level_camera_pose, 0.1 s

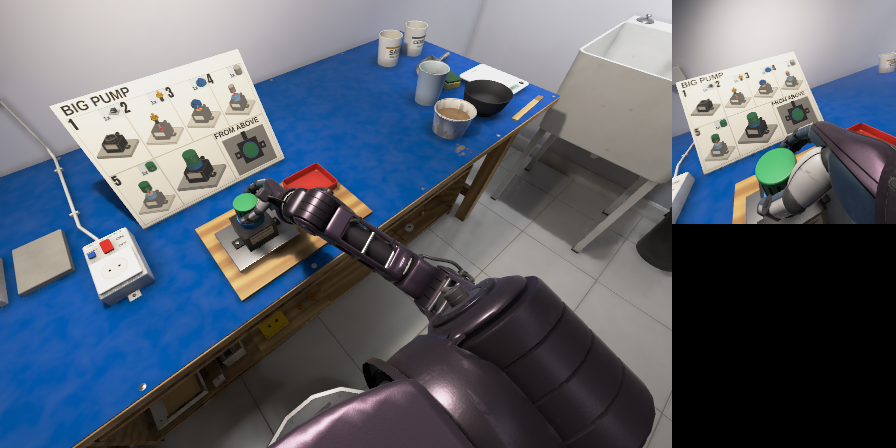R -185 456 393, -82 57 -2, -2 0 100, 62, tips 13 2 104, 20 77 106, 5 77 105, -8 34 56, -18 33 50. Base. Camera 581, 0 80 60, 100 0 0
R454614348418557498498500600062t500500500i500500500m500500500r500500500l500500500 B500500500

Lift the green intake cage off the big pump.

R454614348418557498498500600033t500511500i500489500m500490500r499500500
